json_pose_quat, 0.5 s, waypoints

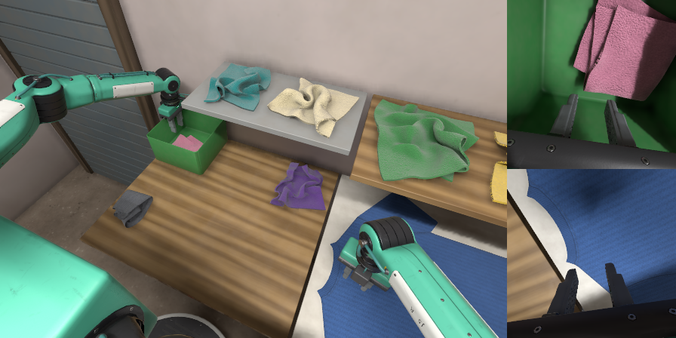R 425 -456 139, -1 -1 -100, -26 -97 2, 36. L 774 312 92, 0 6 -100, -100 0 0, 36. Base. Camera 119 -328 808, 60 27 -75, 41 -91 -1
{"right": {"position": [0.425, -0.456, 0.139], "rotation": [0.008, 0.991, -0.131, -0.002], "gripper": 0.036}, "left": {"position": [0.774, 0.312, 0.092], "rotation": [0.022, -0.705, 0.708, 0.022], "gripper": 0.036}, "base": [0.000, 0.000, 0.000]}

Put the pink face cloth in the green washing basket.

{"left": {"position": [0.777, 0.316, 0.029], "rotation": [0.010, -0.706, 0.708, 0.008]}}
